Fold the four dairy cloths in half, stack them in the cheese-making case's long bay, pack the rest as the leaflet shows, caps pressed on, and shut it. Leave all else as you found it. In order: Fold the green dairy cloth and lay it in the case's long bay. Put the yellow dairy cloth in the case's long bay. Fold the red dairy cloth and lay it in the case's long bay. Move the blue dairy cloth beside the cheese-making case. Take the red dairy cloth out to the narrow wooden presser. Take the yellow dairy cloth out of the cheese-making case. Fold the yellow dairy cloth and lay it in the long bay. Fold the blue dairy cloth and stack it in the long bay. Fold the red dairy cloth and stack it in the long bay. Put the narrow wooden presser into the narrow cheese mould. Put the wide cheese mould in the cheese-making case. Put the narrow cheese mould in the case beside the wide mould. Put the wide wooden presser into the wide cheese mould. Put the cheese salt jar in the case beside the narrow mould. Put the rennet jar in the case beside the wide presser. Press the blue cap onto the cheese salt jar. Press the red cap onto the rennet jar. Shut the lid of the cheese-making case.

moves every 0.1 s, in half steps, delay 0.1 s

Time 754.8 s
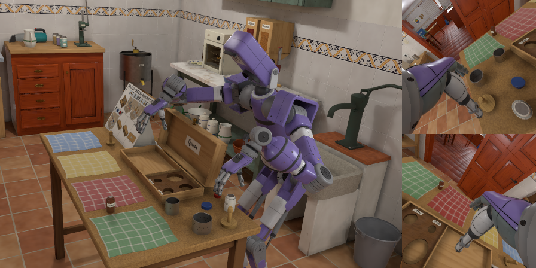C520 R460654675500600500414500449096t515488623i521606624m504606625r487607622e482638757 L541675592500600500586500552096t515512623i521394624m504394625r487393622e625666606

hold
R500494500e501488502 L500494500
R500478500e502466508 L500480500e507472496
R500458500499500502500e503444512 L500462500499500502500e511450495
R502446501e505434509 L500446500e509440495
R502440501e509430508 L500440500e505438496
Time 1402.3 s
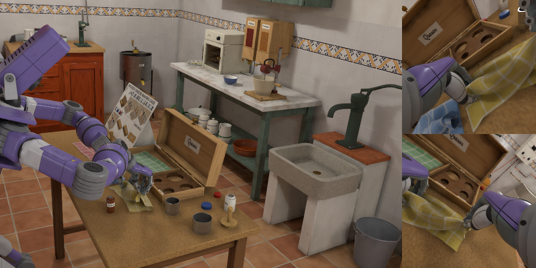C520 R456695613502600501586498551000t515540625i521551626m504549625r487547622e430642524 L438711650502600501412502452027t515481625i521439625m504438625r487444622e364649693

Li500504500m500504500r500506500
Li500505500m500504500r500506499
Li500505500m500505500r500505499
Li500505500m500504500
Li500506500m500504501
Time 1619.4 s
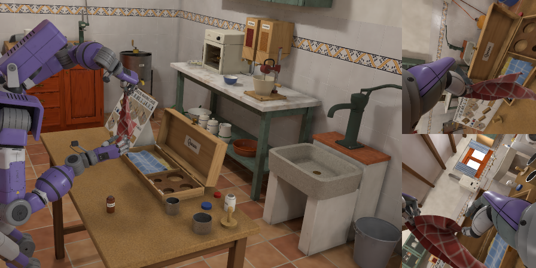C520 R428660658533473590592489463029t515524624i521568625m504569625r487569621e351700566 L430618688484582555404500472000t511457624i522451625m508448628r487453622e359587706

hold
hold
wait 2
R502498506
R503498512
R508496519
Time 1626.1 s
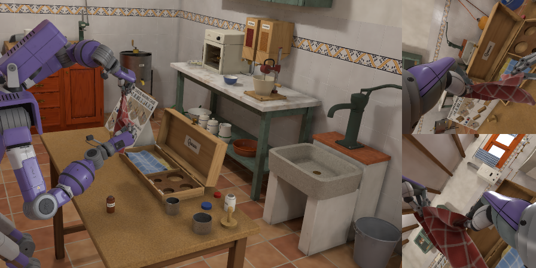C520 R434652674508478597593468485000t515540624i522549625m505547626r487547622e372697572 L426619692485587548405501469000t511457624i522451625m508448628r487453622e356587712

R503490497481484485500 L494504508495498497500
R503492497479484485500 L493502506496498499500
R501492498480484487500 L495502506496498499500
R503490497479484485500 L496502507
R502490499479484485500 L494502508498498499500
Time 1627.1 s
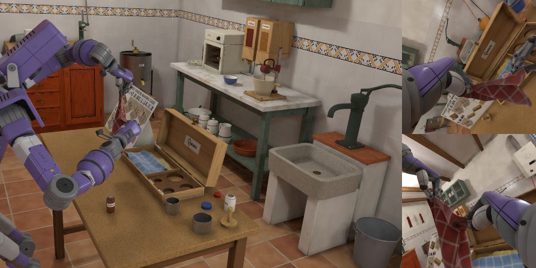C520 R433649673478515596580446527000t515541624i522549625m505547626r487547622e397671553 L423620695487591540406501466000t511457624i522451625m508448628r487453622e352589718

R502490499479484485500 L494502508495498497500
R500488500476486488500 L492502509495498497500
R500488500474488491500 L492504509495498497500
R501488498475490493500 L492504509495498497500
R501490498473492493500e525408493 L492504509495496497500
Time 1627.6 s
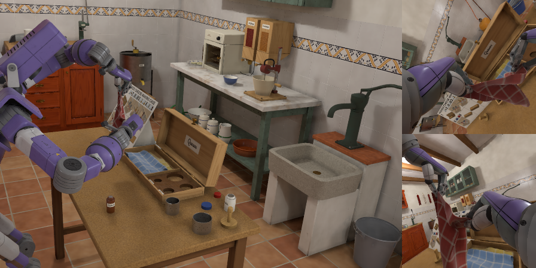C520 R433647673468538587569447548000t515541624i522549625m505547626r487547622e407652550 L421621697488593536407502464000t511457624i522451625m508448628r487453622e350590722

R501488498472492492500e520414496 L492504509493496498500
R501486498472490492500e516428504 L492506509493498498500
R500488500473490493500e513444509 L492506509493498498500
R500488500472490492500t504532484e512454511 L492506509493498498500
R498488501472494492500e510456512 L491506511493496498500
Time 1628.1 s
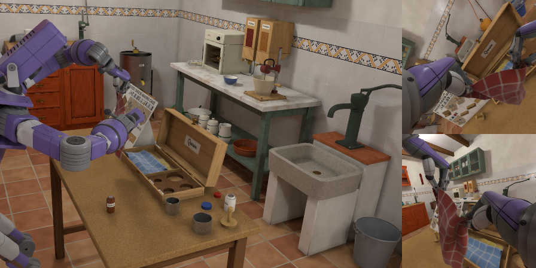C520 R433645672465559573562456566000t515541624i522549625m505547626r487547622e412633551 L419623699489595530408502462000t511457624i522452625m508448628r487453622e348592726

R498488501471498494500e511458516 L491508511493496498500
R498486499470500496500e509456516 L489508512493496496500
R498486499470502496500 L489508512493498496500
R498482501471502494500 L491504511493496496500
R498490501471504494500 L491512511491496498500
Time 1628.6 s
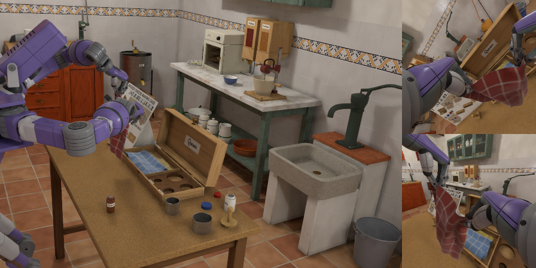C520 R433642671467577554559472576000t515541624i522550625m505547625r487547622e414622554 L417625701492597523409502459000t511457624i522452625m508448628r487453622e344594730

R498488501472506496500 L491510511491496497500
R498486501472508496500 L489510512493496496500
R498486501473510493500 L488508510493498496500
R496488499474512491500 L488510510493498496500
R496490499475514493500 L491510511493496498500
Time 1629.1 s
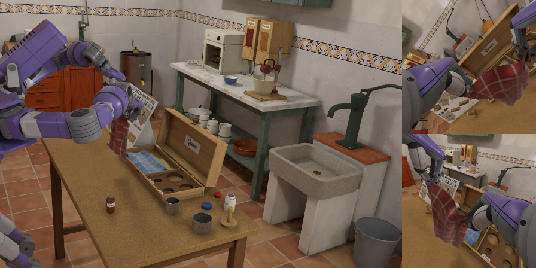C520 R433640670474590535564489576000t515542624i522550626m505547625r487547622e416613561 L414627704494599516410502457000t511457624i522452625m508448628r487453622e341597735

R498488501475514493500 L491510511493496498500
R498488501477514492500e499456532 L490510509491496497500
R496488499476516490500 L488512510491496497500
R496488499480518489500 L489512512493498498500e481506514
R498490499482520489500 L490512509493498496500
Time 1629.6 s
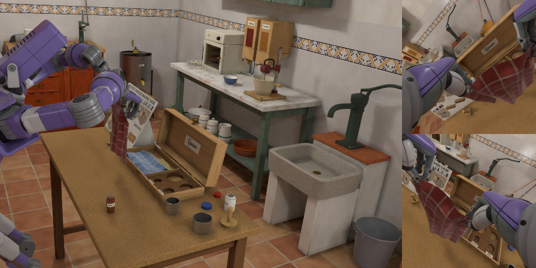C520 R432637669485597518574499568000t515542624i522550626m505546625r487547622e416603568 L412630706496600508411501453000t511457624i522452625m508448628r487453622e337601739

R498490499482520489500 L490512509493496496500
R496490499482520489500 L490514509493496498500
R496490501484518488500 L492510509493496498500
R498494501486514489500 L493510506493498498500
R498496501489510493500 L495508506
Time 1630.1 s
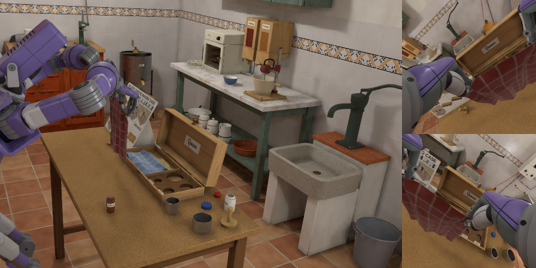C520 R432634669497600505584500554000t515542624i522550626m505546625r487547622e415594577 L409633708499600502413500451000t511457624i522452625m508448628r487453622e332603743

R500496500493508496500 L497504505498500499500
R499498498
L498500501
hold
hold
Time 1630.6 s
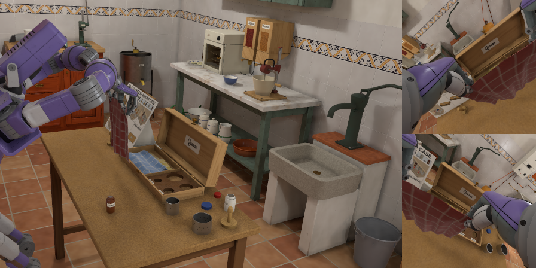C520 R432634668500600500587500550000t515542624i522550626m505546625r487547622e415591580 L409634709500600500413500451000t511457624i522452625m508448628r487453622e330604744

hold
hold
hold
hold
hold
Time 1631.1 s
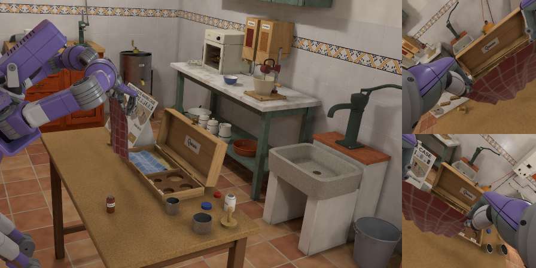C520 R432634668500600500587500550000t515542624i522550626m505546625r487547622e415591580 L409634709500600500413500451000t511457624i522452625m508448628r487453622e330604744

R510502505 L510500505
R522502510 L520500513
R536506516 L533500519
R544506520 L542500523
R550506521 L549502525
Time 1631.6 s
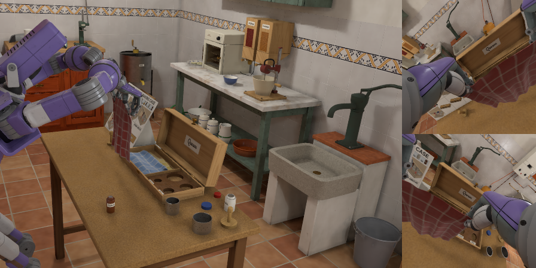C520 R437635671500600500587500550000t515542624i522550626m505546625r487547622e416592582 L414634712500600500413500451000t511457624i522452625m508448628r487453622e332605743

R552506522 L550502527
R553508524e504506528 L552500526
R553508524e503504530 L550500529e525498484
R554508526 L551504531e523500485
R552510526 L551506531e525504484
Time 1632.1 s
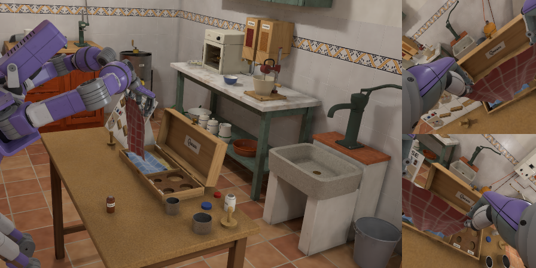C520 R451636677499600500587501550000t515542624i522550626m505546625r487547622e417595589 L427634719499600500413499451000t511457624i522452625m508448628r487453622e339606739

R552514526 L548512529e526510484
R552516528 L549516531e528510481
R550516529 L549516531e529508479
R550514527 L549514531
R550514529 L549516531
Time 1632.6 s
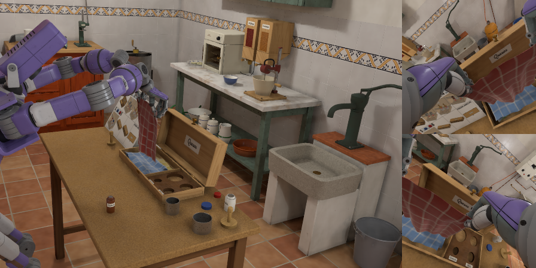C520 R464640685499600500587501550000t515542624i522550626m505546625r487547622e418598600 L440638726499600500413499451000t511457624i522452625m508448628r487453622e347607734

R552516528 L549516531
R550518527 L547518532
R545520526 L545522531
R540524523 L539526526
R534524517 L531524520
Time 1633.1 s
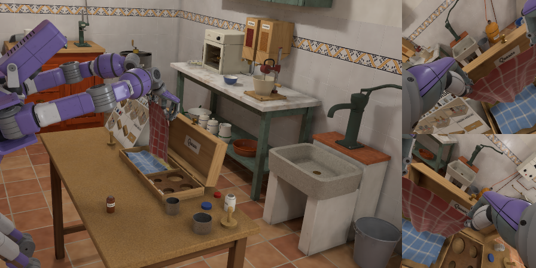C520 R476645692499600500587501550000t515542624i522550626m505546625r487547622e418605614 L453643734499600500413499451000t511457624i522452625m508448628r487453622e357610725

R524518512 L522518517
R517512508 L514512511
R509506503 L506508507
hold
hold
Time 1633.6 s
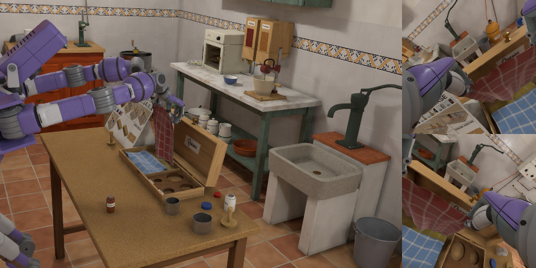C520 R481649695499600500587500550000t515542624i522550626m505546625r487547622e416609622 L457646736499600500413500451000t511457624i522452625m508448628r487453622e362613719

hold
hold
hold
hold
hold
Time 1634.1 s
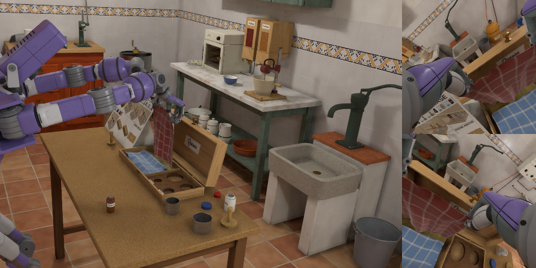C520 R481649695500600500587500550000t515542624i522550626m505546625r487547622e416609622 L457646736500600500413500451000t511457624i522452625m508448628r487453622e362613719

hold
hold
hold
hold
hold
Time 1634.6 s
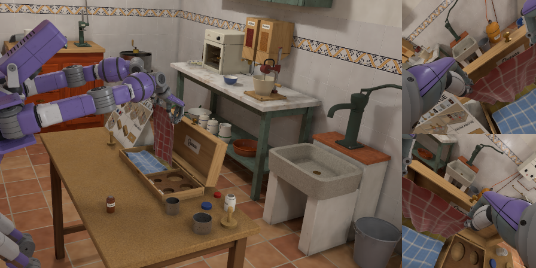C520 R481649695500600500587500550000t515542624i522550626m505546625r487547622e416609622 L457646736500600500413500451000t511457624i522452625m508448628r487453622e362613719

hold
hold
hold
hold
hold
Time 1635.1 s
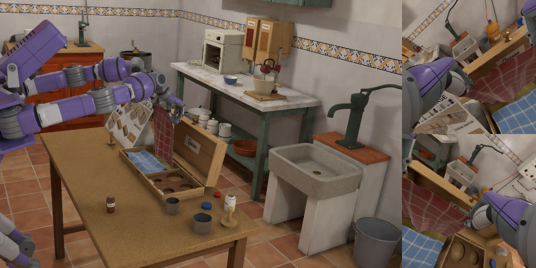C520 R481649695500600500587500550000t515542624i522550626m505546625r487547622e416609622 L457646736500600500413500451000t511457624i522452625m508448628r487453622e362613719

hold
hold
hold
hold
hold
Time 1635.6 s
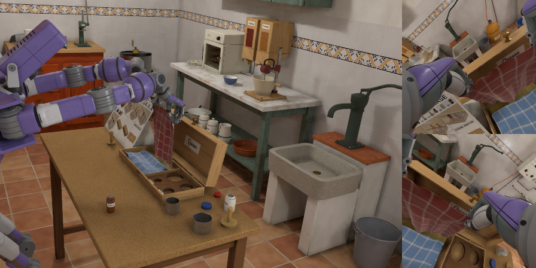C520 R481649695500600500587500550000t515542624i522550626m505546625r487547622e416609622 L457646736500600500413500451000t511457624i522452625m508448628r487453622e362613719

hold
R506502500 L503502503
R509508502 L506506507
R504514501 L504514505
R499518498 L498518501
R491518490 L488518495
R483516486 L480518489
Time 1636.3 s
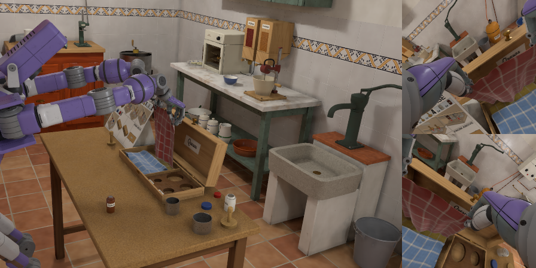C520 R481651696500600500587500550000t515542624i522550626m505546625r487547622e416611623 L458649737500600500413500451000t511457624i522452625m508448628r487453622e363614719

R478514483 L474518489
R476514484e511486459 L474516489e471502536
R476514484 L474516489
R478516482 L475516487
R478520483 L476520488
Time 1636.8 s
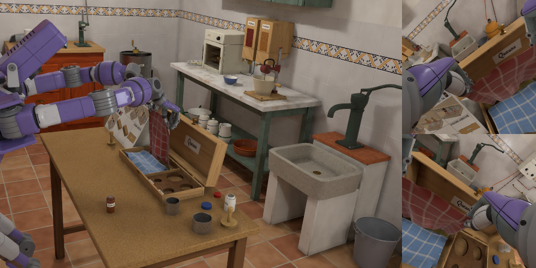C520 R476655692500600500587500550000t515542624i522550626m505546625r487547622e419609613 L452653733500600501413500451000t511457624i522452625m508448628r487453622e356616728

R479518485 L478520488
R479520485 L478522490
R481520485 L478522490
R481522485 L478522490
R481522485 L478522490
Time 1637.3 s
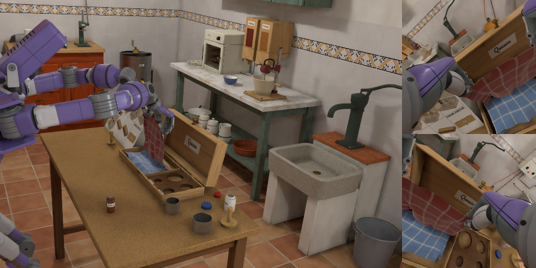C520 R470661689500600500587500550000t515542624i522550626m505546625r487547622e421609606 L446658730500600501413500451000t511457624i522452625m508448628r487453622e351618733

R481522487 L480524489
R481522485 L478524490
R481522485 L478524490
R479522485 L478524490e485502513
R479522485e501498481 L478524490
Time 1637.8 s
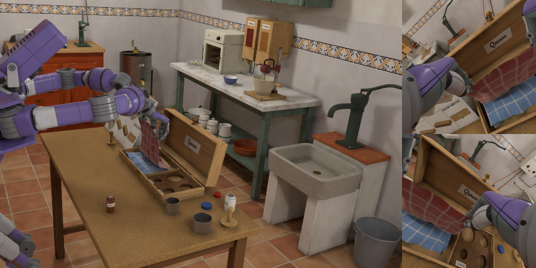C520 R465667685500600500587500550000t515542624i522550626m505546625r487547622e422611600 L441664727500600500413500451000t511457624i522452625m508448628r487453622e347621737

R479522485 L478522490
R481520487 L478522490
R481524487 L478522490
R481522485 L478522490
R481522485 L478524490
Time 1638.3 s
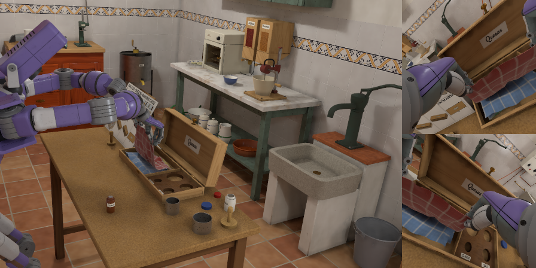C520 R459672682500600500587500550000t515542624i522550626m505546625r487547622e422611596 L436670723500600500413500451000t511457624i522452625m508448628r487453622e344623740

R479522485 L478524490
R479524485 L480524489
R481524485 L480524489
R481522485 L478524490
R484518488 L481520491
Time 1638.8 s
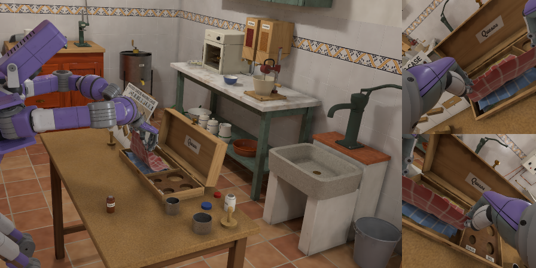C520 R454678679500600500587500550000t515542624i522550626m505546625r487547622e423614593 L431676720500600500413500451000t511457624i522452625m508448628r487453622e341626742

R485516490 L483516492
R489514491 L486514496
R494508493e499496498 L491510498
R497504497
hold
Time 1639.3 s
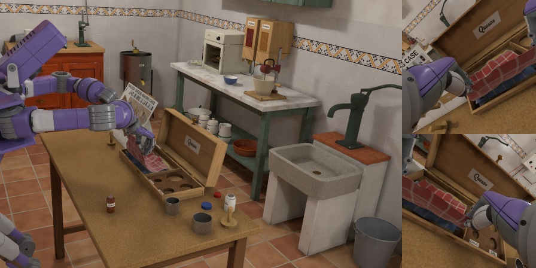C520 R450682677500600500587500550000t515542624i522550626m505546625r487547622e423615591 L427680718500600500413500451000t511457624i522452625m508448628r487453622e339627743

hold
hold
R506502500 L503502503
R512502505 L511504507
R519504509 L520506511
